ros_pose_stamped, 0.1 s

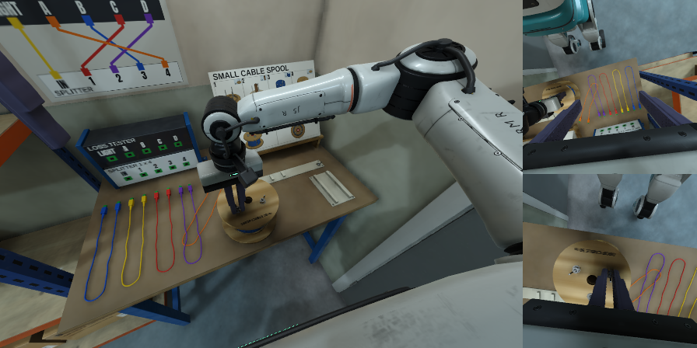R 421 -33 114, 0 0 -100, -11 99 0, 12. L 380 231 404, 0 0 -100, 0 100 0, 128. Base. Camera 147 -22 518, 67 -19 -72, -28 -96 0
right_pose: {position: {x: 0.4207, y: -0.0328, z: 0.1144}, orientation: {x: -0.057, y: 0.998, z: 0.002, w: 0.001}}
right_gripper: {position: 0.0124}
left_pose: {position: {x: 0.3799, y: 0.2308, z: 0.4045}, orientation: {x: 0.000, y: 1.000, z: 0.000, w: 0.000}}
left_gripper: {position: 0.1280}
base: {forward: 0.0000, left: 0.0000, turn_left: 0.000}

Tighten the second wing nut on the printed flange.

right_pose: {position: {x: 0.4207, y: -0.0329, z: 0.1141}, orientation: {x: -0.030, y: 1.000, z: 0.002, w: 0.000}}
right_gripper: {position: 0.0000}
base: {forward: -0.0002, left: 0.0000, turn_left: 0.000}
